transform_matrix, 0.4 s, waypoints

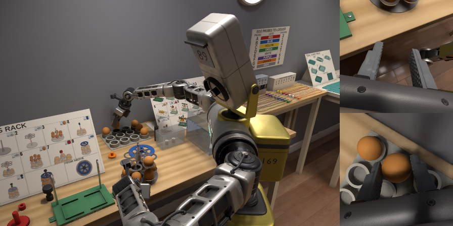R 594 -538 956, 46 -8 -88, -18 -98 0, 42. L 358 65 988, 2 -72 -69, -100 -3 0, 40. Base. Camera 197 770 1617, 6 -91 -41, -100 -7 0
right matrix: 0.867 -0.178 0.465 0.594 -0.158 -0.984 -0.082 -0.538 0.472 -0.002 -0.882 0.956; gripper: 0.042
left matrix: 0.025 -0.999 0.021 0.358 -0.690 -0.033 -0.723 0.065 0.723 0.004 -0.691 0.988; gripper: 0.040
base: 0.000 0.000 0.000

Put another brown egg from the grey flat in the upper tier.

right matrix: 0.868 -0.178 0.463 0.576 -0.157 -0.984 -0.083 -0.492 0.470 -0.001 -0.882 1.009; gripper: 0.037
left matrix: 0.025 -0.999 0.021 0.358 -0.690 -0.033 -0.723 0.065 0.723 0.003 -0.690 0.988
